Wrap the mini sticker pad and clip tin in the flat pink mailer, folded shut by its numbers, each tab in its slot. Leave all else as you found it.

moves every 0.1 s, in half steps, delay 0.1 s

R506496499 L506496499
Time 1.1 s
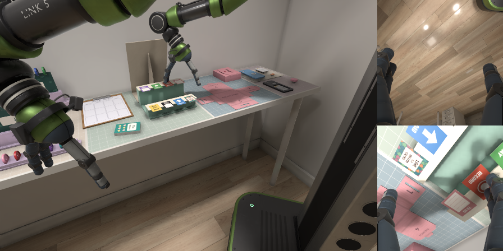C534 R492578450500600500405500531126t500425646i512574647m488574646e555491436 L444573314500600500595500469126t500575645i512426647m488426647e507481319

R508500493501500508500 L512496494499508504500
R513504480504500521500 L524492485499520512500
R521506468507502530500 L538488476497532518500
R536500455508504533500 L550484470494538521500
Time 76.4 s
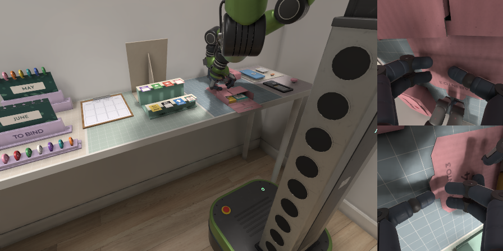C534 R533601500513592463530461413013t500485630i512515631m488515631e596513456 L544602483533588535408538491020t500519629i512482630m488482630e535524382

R505506486
R505500486498500499500
R504496488494500498500
R504494488490500497500
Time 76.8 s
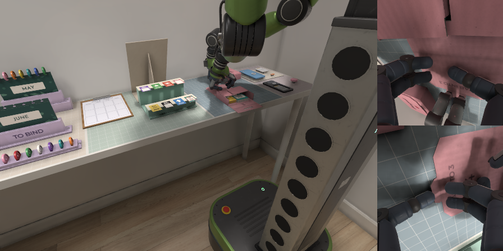C534 R533603499512593466530464412014t500484630i512515631m488515631e597515454 L545602483533588535408538491020t500519629i512482630m488482630e535524382

R507494488490500497500
R508494486488500496500t500502499
R506494485488500496500
R506494485491500496500t500502499
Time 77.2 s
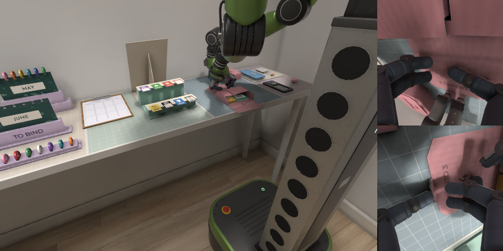C534 R534601497513591461530459414014t500483630i512515631m488515631e597514455 L544602483533588535408538491020t500519629i512482630m488482630e535524382

R505496486492500497500t500502500
R504498488491500496500
R504502488488500496500
R504506488488500496500
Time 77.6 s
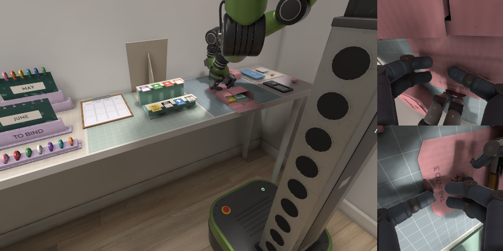C534 R535600495515589457529454416014t500484630i512515631m488515631e597514456 L544602483533588535408538491020t500519629i512482630m488482630e535524382

R504510488490500497500
R504512491492500497500
R503514492494500498500
R501512496
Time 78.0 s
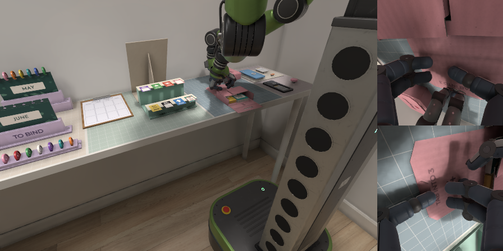C534 R536602493517586451528448419012t500486629i512515631m488515631e595513457 L544602483533588535408538491020t500519629i512482630m488482630e535524382

R502512497t500498501
Rt500497502
Rt500496503
Rt500495504
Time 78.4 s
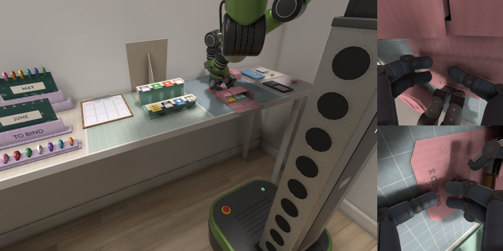C534 R536602493517585450528447420010t500488627i512515631m488515631e594512458 L545602483533588535408538491020t500519629i512482630m488482630e535524382

Rt500494504
Rt500493505
Rt500492505 L498514496
Rt500491506 L498494493
L494470485498496499500t500509504
Rt500490506 L484450468495476496500t500506502
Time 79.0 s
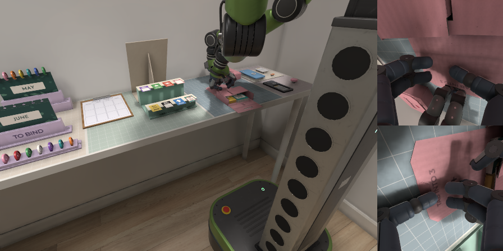C534 R536602493517585450528447420010t500488627i512515631m488515631e594512458 L545600483533588535408538491024t500524632i512482630m488482630e535524382

Rt500489507 L478436449494452495500t500497498
Rt500488507 L482436424492434494500t500486493i500504499m500504499
Rt500487507 L491446408490428493500t500504497i500501500m500501500
Rt500486507 L506468402489422492500t500501498
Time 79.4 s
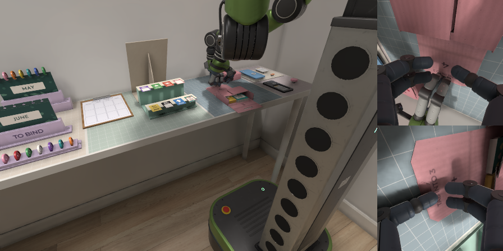C534 R536602493517585450528447420010t500488628i512515631m488515631e594512458 L541591474525588540415540465020t500521630i512483630m488483630e534524374

Rt500486507 L523484402488418489500t500497500i500500501m500500501
Rt500485507 L535496399490416487500t500492498i500502500m500502500
Rt500485508 L543500395492416487500t500497499i500501500m500501500
Rt500484508 L542502394492416487500t500499500
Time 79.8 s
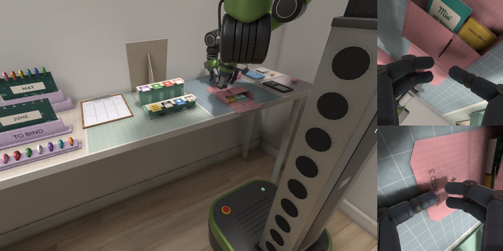C534 R536602493517585450528447420011t500487628i512515631m488515631e594512458 L545588457510589544444541428018t500519629i512484630m488484630e532523363

Rt500483508 L538502399495416486500t500496499i500503499m500503499
L532508407495422486500t500497500i500500501m500500501
Rt500483508 L526518415498428486500t500499500i500502500m500502500
Rt500482508 L520532423500434487500t500497499i500503499m500503499
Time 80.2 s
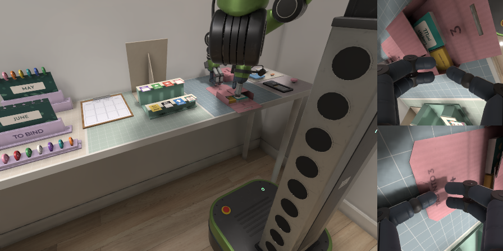C534 R536602493517585450528448419011t500487628i512515631m488515631e594512458 L550588440496590543486542410014t500517628i512486630m488486630e526521353

L516546428500436487500t500499501i500499500m500499500
R502512497t500481508 L512558434501436488500i500499500m500499500
L506562442503440490500
Rt500480508 L503546460502458491500
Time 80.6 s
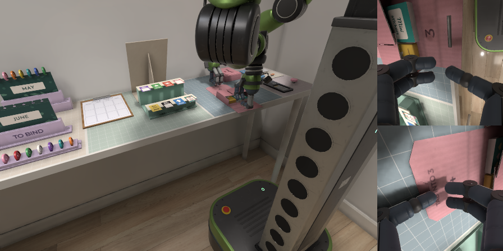C534 R536602493517585450528448419011t500486629i512515631m488515631e594512458 L553596428486590540523543413013t500516629i512486630m488486630e520519347

hold
Rt500480508 L500508493500492497500
Rt500480508 L500502500
Rt500479508
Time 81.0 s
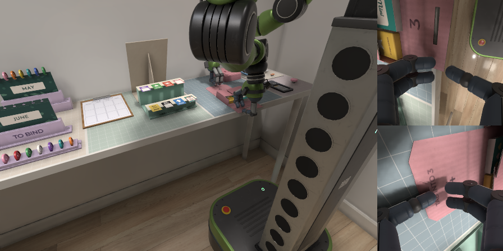C534 R536602493517585451528448419012t500486629i512515631m488515631e594512458 L553601424483591539537542417013t500516630i512486630m488486630e518517345

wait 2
Rt500478508
L499500504
L498500506
Rt500478509
hold
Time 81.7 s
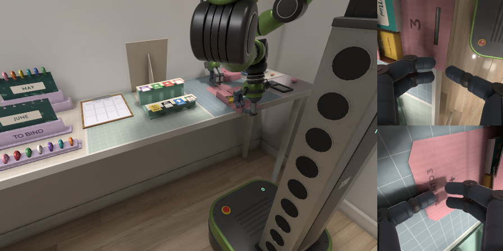C534 R536602493517585451528448419013t500485629i512515631m488515631e594513458 L553601425483591539537542417013t500516630i512486630m488486630e518518345

hold
Rt500477509 L496512505500502500500
L494522508
L492522514
L492512517500502500500
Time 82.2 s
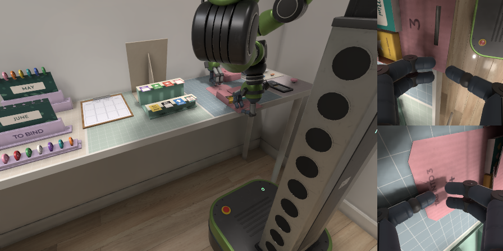C534 R536602493517585451528448419013t500485629i512515631m488515631e594513458 L552602425483591539536542417013t500516630i512486630m488486630e519518345

L494492515
L495476514
L495460516503500500500
Rt500477508 L492448521504500501500
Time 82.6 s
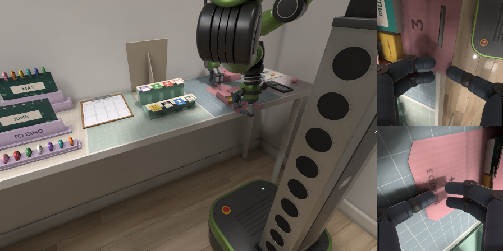C534 R536601493517585451528448419013t500485629i512515631m488515631e594513458 L551602427483591539536542417015t500517630i512486630m488486630e521518346

L488438533506500502500
L482436544505502504500t500496498
Rt500478508 L479444559508514503500t500495498
L475456571509530504500t500495498
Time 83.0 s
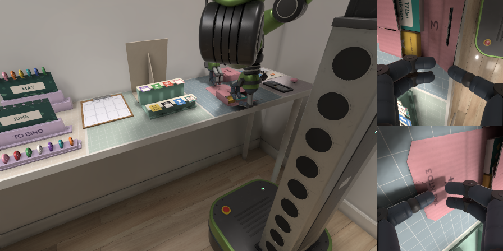C534 R535601493517585451528448419014t500483630i512515631m488515631e594512458 L550593431483590541535544417016t500519630i512486630m488486630e522518344

L474474578510540503500t500496499
Rt500479508 L473490580509546504500t500502501i500496500m500497500
L476506572506548502500
Rt500479508 L483514560503548502500t500505501i500497500
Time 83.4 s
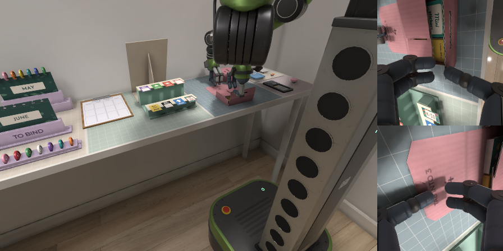C534 R535601493517585451528448419014t500483630i512515631m488515631e594512458 L546587442491587548518549415012t500514628i512485630m488485630e528520348

Rt500479508 L489524544502548501500t500504501
Rt500480508 L495532534500546500500t500503501
L499536522500546500500m500499500
L502534511500546500500t500501501
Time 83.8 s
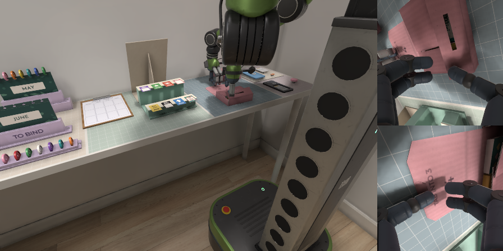C534 R535601493517586451528448419014t500483630i512515631m488515631e594512458 L544590451504587550493550414020t500519629i512482630m488483630e531522354

L505524504500544500500
L507510498500540500500
L514490481500538500500t500501502
Rt500480508 L523474459500540500500
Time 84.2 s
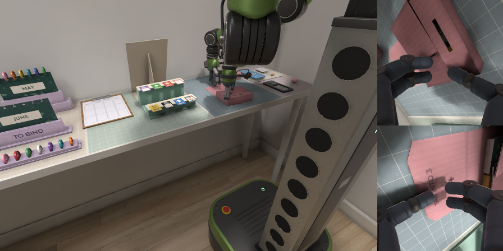C534 R535601493517586451528448419014t500484630i512515631m488515631e594512458 L545594452517587547471550419019t500518628i512482630m488482630e532522356

L534466431500540500500t500502502
L542470409500542500500
L550488393500542500500
L551510388500546500500
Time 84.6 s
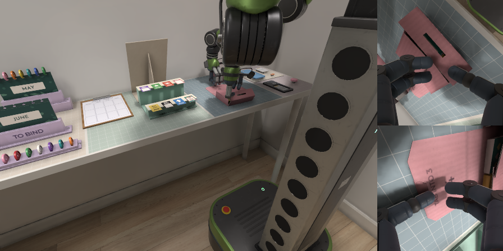C534 R535601493517585451528448419014t500484630i512515631m488515631e594512458 L550589442527587542453550428020t500520630i512482630m488482630e530520348

Rt500480508 L540542410500546500500t500499499
L526566445500546500500
L503562500500540500500
Rt500481508 L483538542498530499500
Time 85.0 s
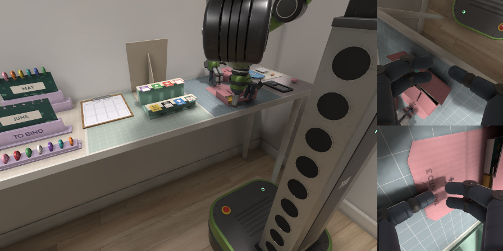C534 R535601493517586451528448419014t500484630i512515631m488515631e594512458 L557594426537587533435550443020t500520630i512482630m488482630e522516339

L472506569500518500500
L469486572
L475484561
L479490549500500500500
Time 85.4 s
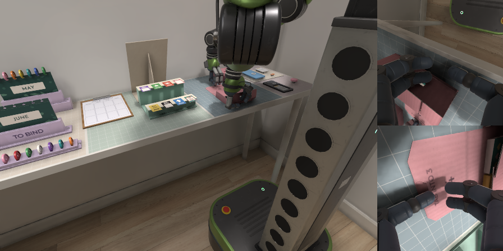C534 R535601493517585451528448419014t500484629i512515631m488515631e594512458 L554598434542587528428550453020t500519630i512482630m488482630e529519345

L486500532
L494508518m500500501
L497514510
L498516506
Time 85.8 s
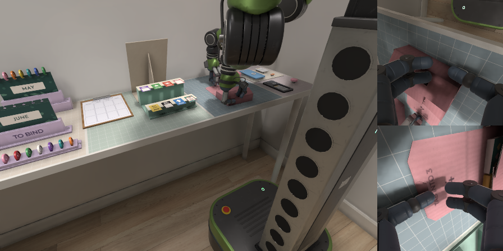C534 R535601493517585451528448419014t500484630i512515631m488515631e594512458 L551597440542586528428550453020t500519630i512482630m488482630e532521350

hold
Lm500500502
hold
L501510498m500502503
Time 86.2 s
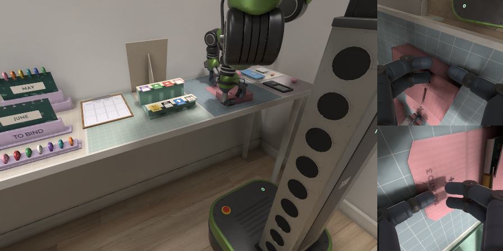C534 R535601493517586451528448419014t500484630i512515631m488515631e594512458 L551598441542586529428551453021t500519630i512482630m488481629e532521351

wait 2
R504504498498502499500
R502492501500502500500 Lm500502504
R492482507504502501500t500482508 Lm500503504
R480480513508500503500t500484506
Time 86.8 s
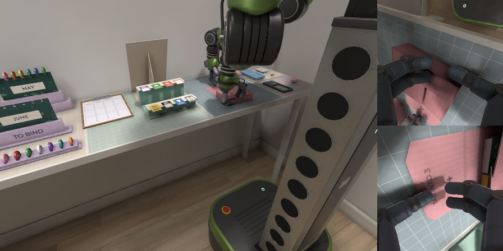C534 R535600493516586451527449419018t500480632i512515631m488515631e595513457 L551598441542586529428551453021t500519630i512482630m488481630e532521351

R465484514509500504500t500489504
R456492509512500504500t500496501 L501510498
R457500508512500504500t500511495
R466506502510500503500t500515493 Lm500503504
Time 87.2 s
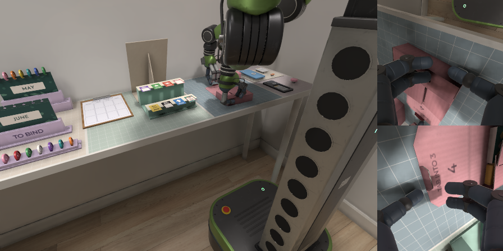C534 R530598495515589456528454416030t500468637i512515631m488515631e593512457 L551598441542586529428551453021t500519630i512482630m488481630e532521350

R479506502t500514493
R490504500503500502500t500508496
Lm500504503
hold
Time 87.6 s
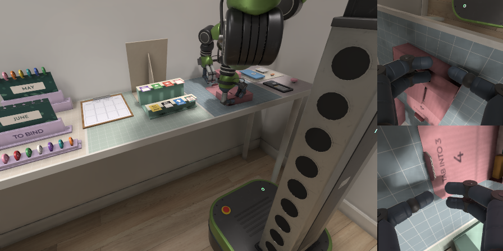C534 R526599495514591460528457414015t500483630i512515631m488515631e590511457 L551598441542586529428551453021t500519630i512482630m488481631e532521350

hold
hold
hold
R503500500
hold
Lm500504503
R502500501
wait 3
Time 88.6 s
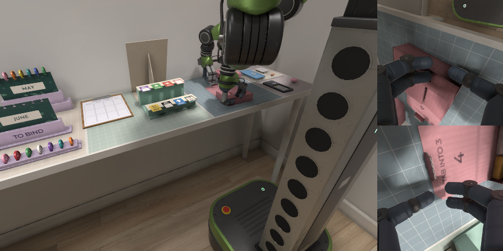C534 R526599495513591460529458414014t500484630i512515631m488515631e590511457 L551598441542586529428551453020t500519630i512482630m488481631e532521350

R502514497
R502526497
R504528495
R502520497
R506510489
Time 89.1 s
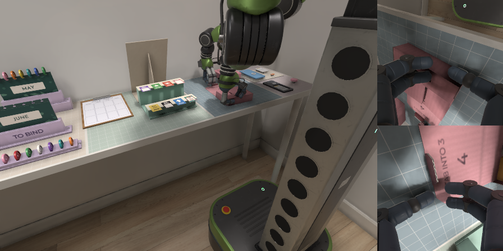C534 R526602495513591460529457414014t500484630i512515631m488515631e589510458 L551598441542586529428551453020t500519630i512482630m488481631e532521350

R510504480 Lm500504502
hold
R508502486
R506494492t500499501
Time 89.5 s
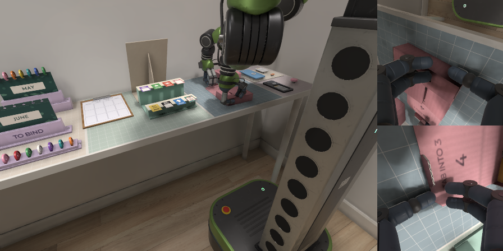C534 R527603493513591460529458414013t500485629i512515631m488515631e591511456 L551598441542586529428551453020t500519630i512482630m488482631e532521350

R506486492
R506474492
R507464490
R509454484t500503499
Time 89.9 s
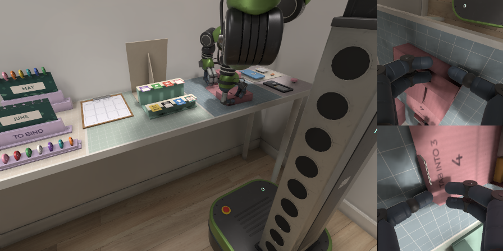C534 R527601493513591460529458414016t500482631i512515631m488515631e592512455 L551598441542586529428551453020t500519630i512482630m488481630e532521350

R511448478t500504499
R515446469t500505499
R520446460t500506498
R523452452t500507498
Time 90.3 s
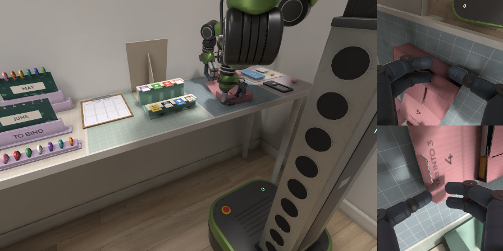C534 R528592491513591461529459414017t500480631i512515631m488515631e597515452 L551598441542586529428551453020t500519630i512482630m488482630e532521350

R527458447t500507498
R524468451t500505499
R521478458
R510484480
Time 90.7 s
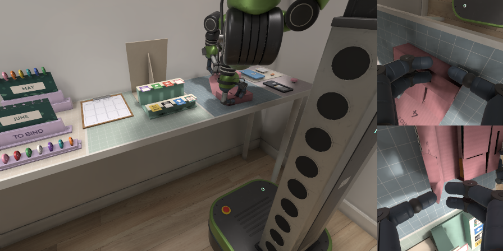C534 R531584484513591461529459414010t500488628i512515631m488515631e603519446 L551598441542586529428551453020t500519630i512482630m488482630e532521350

R501492506t500495501i500503500m500503500
R499518539494500498500t500491501i500505500m500505500
R503544567492500497500t500494501i500503500m500503500
R520562580490500497500t500490501i500507500m500507500
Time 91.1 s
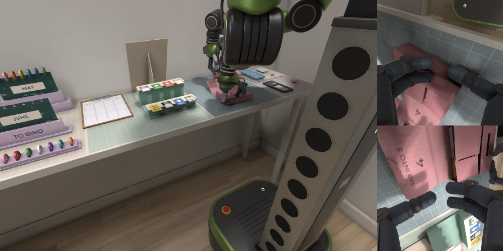C534 R532583483513590460529457414015t500485629i512517631m488517631e603519446 L551598441542586529428551453020t500519630i512482630m488482630e532521350

R540566577490500497500
R558566563492500497500
R565564546494500498500t500498500
R550546527
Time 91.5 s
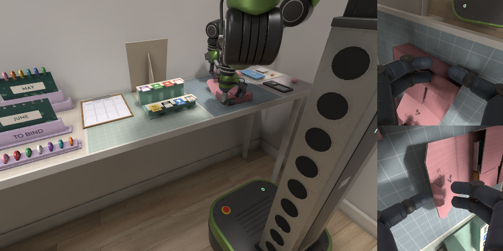C534 R537593496515587454528451417030t500476630i512523631m488523631e599515455 L551598441542586529428551453020t500519630i512482630m488482630e532521350

hold
hold
R503502500
hold
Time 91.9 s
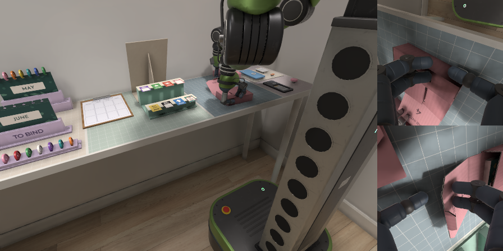C534 R543599499516587452527450418031t500475630i512523631m488524631e600515457 L551598441542586529428551453020t500519630i512482630m488482630e532521350

hold
R508498483
R514494468
R518480459
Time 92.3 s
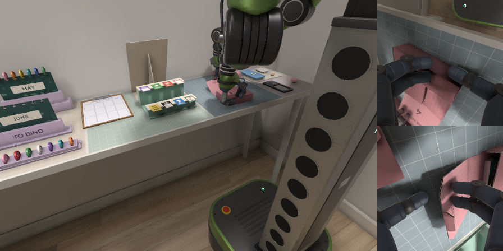C534 R544599498516587453527450418031t500475630i512523631m488524631e601516456 L551598441542586529428551453020t500519630i512482630m488482630e532521350

R518464459t500501500i500499500
R519450457m500499500
R520442453m500499500 Lm500504503
R526434442502500501500t500503498i500498499m500498499
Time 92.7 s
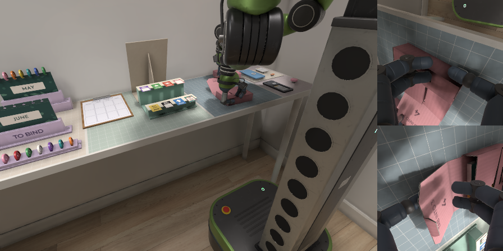C534 R547593491516587453527451418031t500476630i512523631m488523631e607519450 L551598441542586529428551453020t500519630i512482630m488482630e532521350

R530432430506500502500t500506497i500495498m500496498
R535438419509500502500t500511495i500492497m500492497
R540450413509500502500t500511494i500492497m500492497
R543470405508500503500t500513493i500491496m500491496
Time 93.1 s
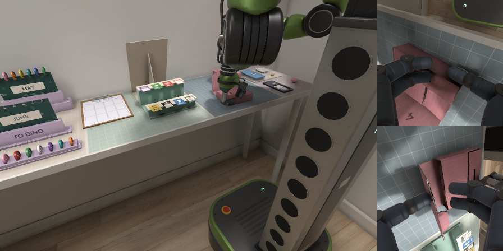C534 R552582479514589457528454415019t500482627i512518629m488518629e617523440 L551598441542586529428551453020t500519630i512482630m488482630e532521350

R544490403506500502500t500506496i500495498m500495498
R544510403t500493506i500504503m500503503
R541524408t500489509
R533532425t500488509m500505504
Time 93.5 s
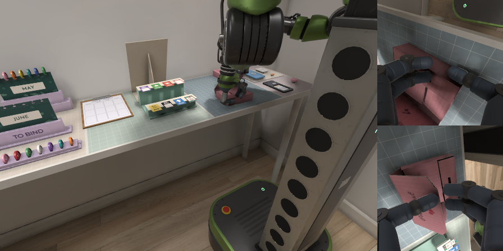C534 R559581463513591460528458414011t500486625i512514628m488514628e631524430 L551598441542586529428551453020t500519630i512482630m488482630e532521350

R526534442t500492506 Lm500503503
R517534460t500495503
R512532474
R508530483t500499500
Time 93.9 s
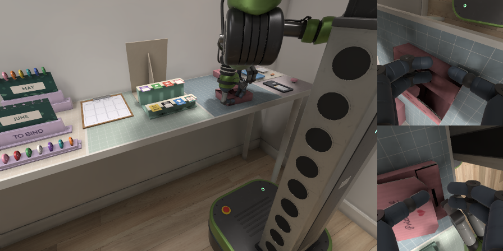C534 R563586453514591460528458414024t500476633i512518630m488518630e639524426 L551598441542586529428551453020t500519630i512482630m488482630e532521350

R504528491t500501499
R503526492t500502498
R504526495t500502498
R502526497t500501500
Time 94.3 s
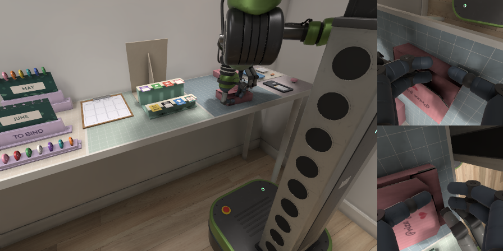C534 R564591452514591460528458414020t500481630i512518630m488518630e640524426 L551598441542586529428551453020t500519630i512482630m488482631e532521350

R501524498t500499501
R501518498
hold
Lm500502502
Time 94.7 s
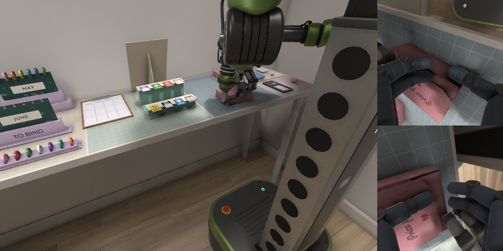C534 R564594452513591460528458414018t500483628i512518630m488518630e640524426 L551598442542586529428551453020t500519630i512482630m488482630e532521351

Rt500496503
Rt500495504
Lm500502503
hold
Rt500494504
R502498497t500494505
R501484498t500493505
R503470500
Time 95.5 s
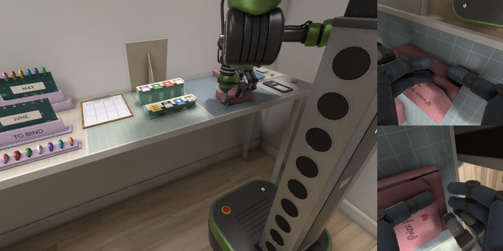C534 R564593451513591460528458414018t500483628i512518630m488518630e641524426 L551598441542586529428551453020t500519630i512482630m488482630e532521351

R508462506t500495503
R508466509
R507478508t500499500
Rt500501499
